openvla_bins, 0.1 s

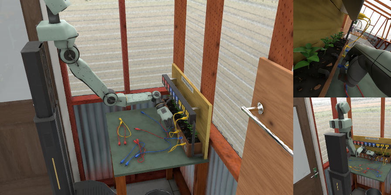R 191 216 1899, 38 88 28, 18 22 -96, 0, tips 20 43 129, 24 67 132, 8 54 76, -13 52 67. Base. Camera 1121, -2 -89 -45

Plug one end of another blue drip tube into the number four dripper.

129 127 128 128 128 128 0 128 128 128 128 128 128 128 128 128 128 128 128 128 128 128
